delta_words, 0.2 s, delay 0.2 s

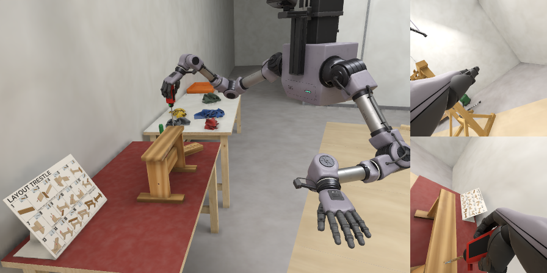R -205 332 1596, -16 99 5, -71 -8 -70, 31, tips -7 19 121, 22 61 123, 5 70 125, -13 77 122, -32 65 109. L 302 532 604, -5 88 -47, 10 47 88, 29, tips 55 -104 74, 30 -143 97, 5 -153 102, -20 -145 97, -44 -122 85. Base. Camera 801, -2 34 94, 100 6 0

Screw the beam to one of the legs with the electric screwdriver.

R down 4 near 2 close 15t519548484i498478489m501485494r503492498l507502500 L right 0 open 1i500500500m500500500r500500500l500501500 B500500500
